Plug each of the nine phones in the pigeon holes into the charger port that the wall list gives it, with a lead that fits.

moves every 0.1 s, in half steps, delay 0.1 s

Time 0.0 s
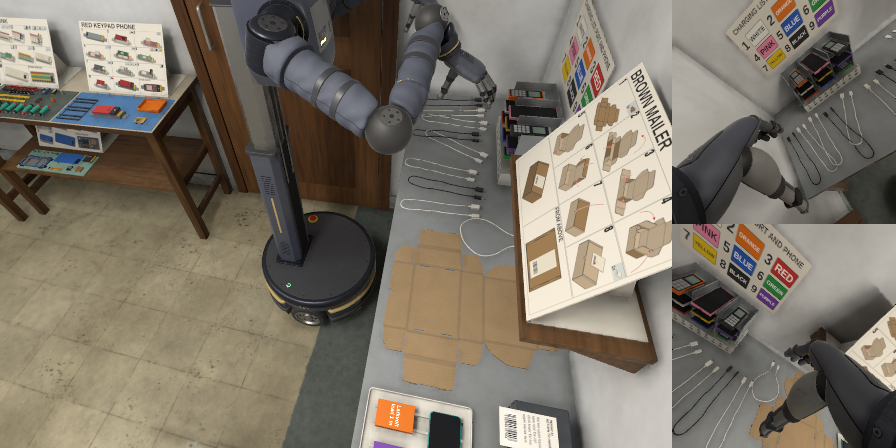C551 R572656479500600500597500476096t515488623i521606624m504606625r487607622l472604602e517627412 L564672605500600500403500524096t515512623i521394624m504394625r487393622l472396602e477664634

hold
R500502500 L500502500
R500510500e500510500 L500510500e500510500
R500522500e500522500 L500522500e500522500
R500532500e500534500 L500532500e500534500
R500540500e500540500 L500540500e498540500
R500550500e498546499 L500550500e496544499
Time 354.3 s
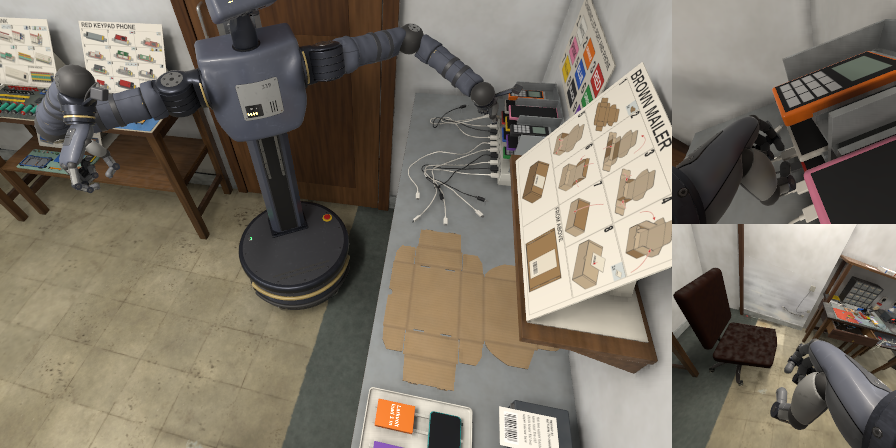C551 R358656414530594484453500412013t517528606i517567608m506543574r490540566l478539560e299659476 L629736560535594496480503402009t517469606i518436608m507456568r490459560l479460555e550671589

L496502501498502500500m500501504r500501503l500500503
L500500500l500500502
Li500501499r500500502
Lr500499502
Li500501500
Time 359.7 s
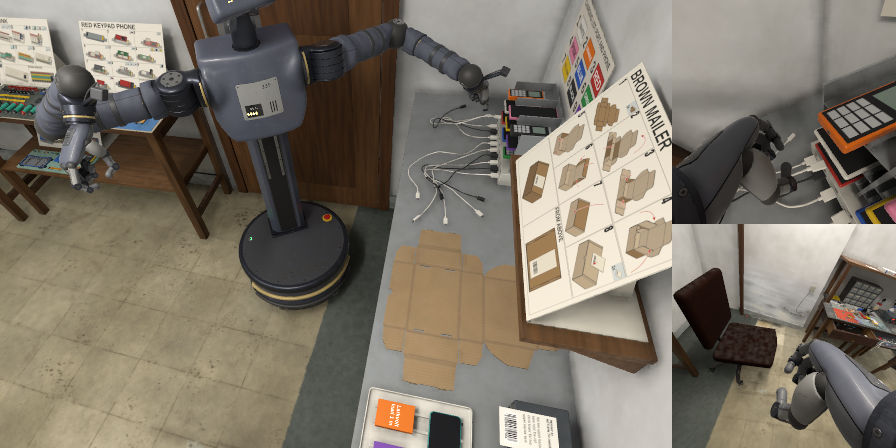C551 R358656414530594484453500412013t517528606i517567608m506543574r490540566l478539560e299658476 L621727570537592490475500403010t518471606i518435608m506457574r490460566l479461560e538672603

L482520572498506492500e445476544
L489512548499504494500e467468526
L494504520e486478511
hold
hold
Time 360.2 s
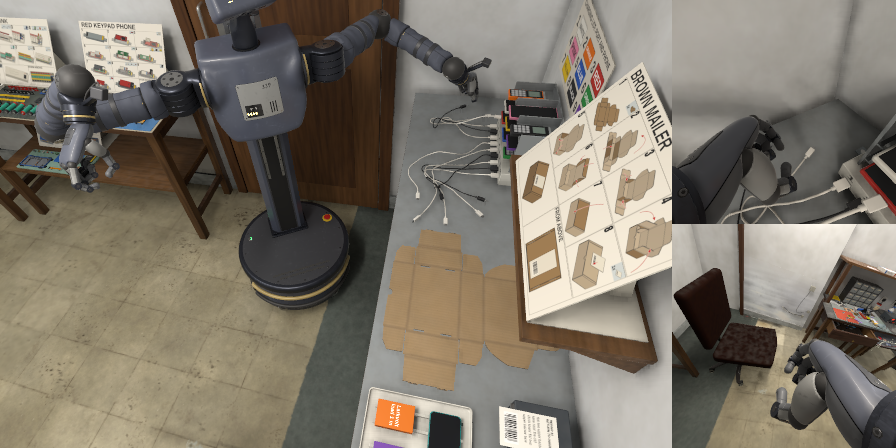C551 R358656414530594484453500412013t517528606i517567608m506543574r490540566l478539560e299659476 L617730586542590487471500404010t518471606i518435608m506457574r490460566l479461560e526668613

L500502500
L500500498
R502500500 L500500498500502500500 B501500502
R505500497 L501500496 B501500505
R509500494500498500500 L501500496 B502500508
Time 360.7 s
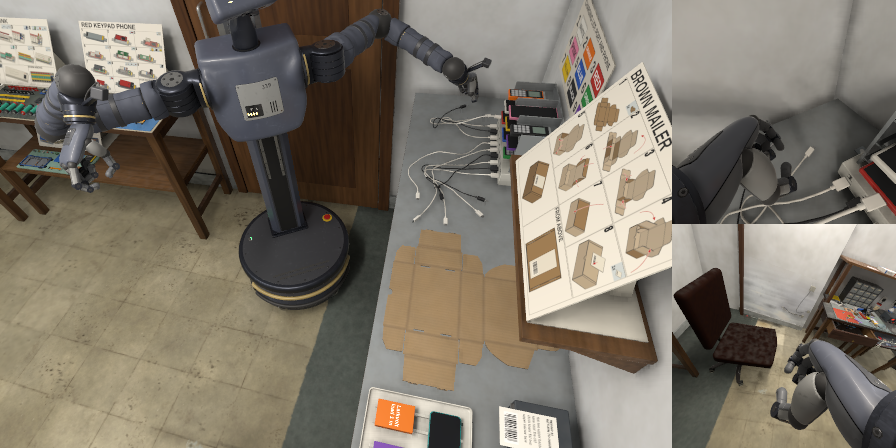C551 R359656414530594484454500411013t517528606i517567608m506543574r490540566l478539560e299659475 L617730586542590487471500404010t518471606i518435608m506457574r490460566l479461560e526667613

R509500496 L503500493 B503500510
R509500496500498500500 L502500489500502500500 B504500512
R509500496500498500500 L502500483500504500500 B504500514
R509500496500498500500 L503500479500506500500 B504500516
R507500496500498500500 L505500476500506500500 B505500517
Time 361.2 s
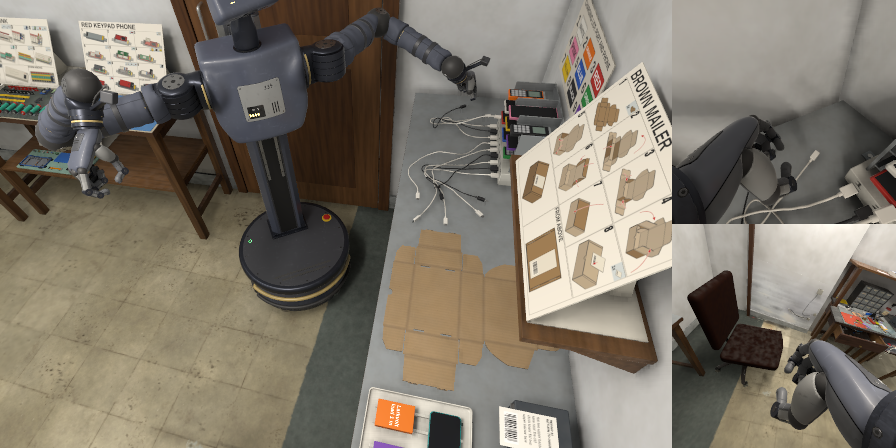C551 R367656409531594486459500409013t517528606i517567608m506543574r490540566l478539560e304659466 L617731589542590488473500404010t518471606i518435608m506457574r490460566l479461560e525667614

R507500496500498500500 L506500472500506500500e511502493 B506500519
R507500496500498500500 L507500468500506500500e514508490 B506500520
R507500496 L508500463500508500500 B506500522
R506500499 L509500461500508500500 B507500523
R506500499500498500500 L509500459500508500500 B507500523
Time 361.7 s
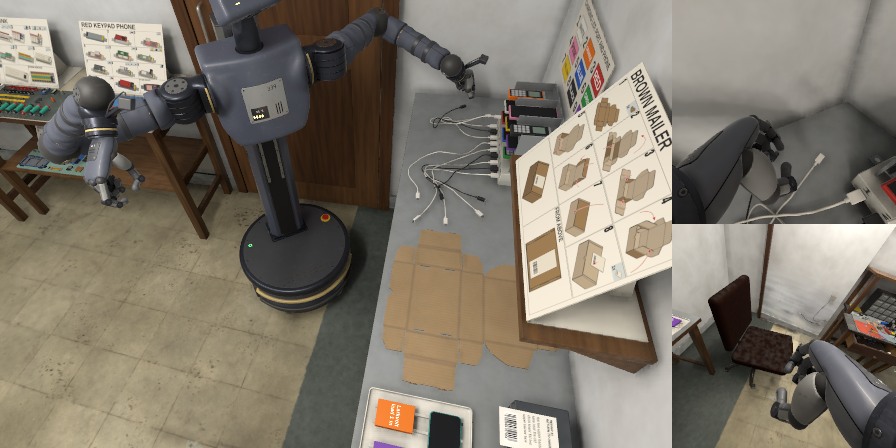C551 R380656401532594489467500406013t517528606i517567608m506543574r490540566l478539560e312659453 L616731592543590488474500403010t518471606i518435608m506457574r490460566l479461560e524668617

L510500455500508500500 B507500523
R502500500 L510500455500508500500e522506487 B507500524
R502498500 L510500455500510500500 B507500524
L511500452500510500500 B507500524
R500500500 L511500450500510500500 B507500523
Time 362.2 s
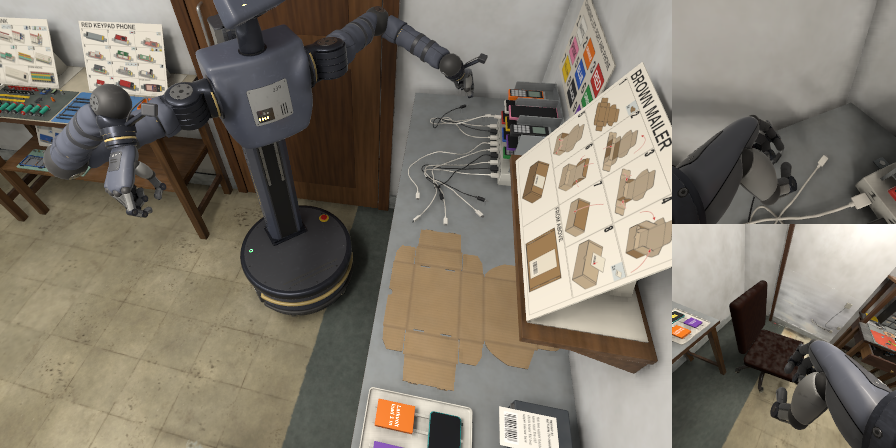C551 R395656394533594492476500403013t517528606i517567608m506543574r490540566l478539560e323659439 L615731594543590489475500403010t518471606i518435608m506457574r490460566l479461560e524668619

R498502500 L511500452500508500500e523502486 B507500522
R496500501 L511500452500508500500e523502486 B507500521
R494498501 L511498452500510500500e523500486 B506500520
R494500501500502500500 L510500456500508500500e523498486 B505500519
R494500501 L511500458498508500500e522502487 B505500517
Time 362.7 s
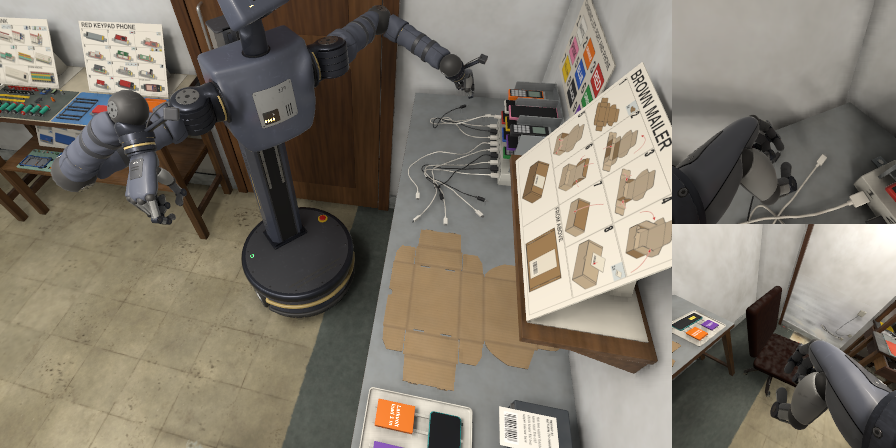C551 R408656389534594495484500401013t517528606i517567608m506543574r490540566l478539560e332659428 L615731593543590489475500403010t518471606i518435608m506457574r490460566l479461560e526667620

R492500502 L509500461498508500500e522500487 B505500515
R492500502500502500500 L510498463500506500500e522500487 B504500512
R490500500 L509500467500506500500 B503500510
R490498500500502500500 L508500471500506500500 B502500508
R490500502500502500500 L505500476500504500500 B502500507
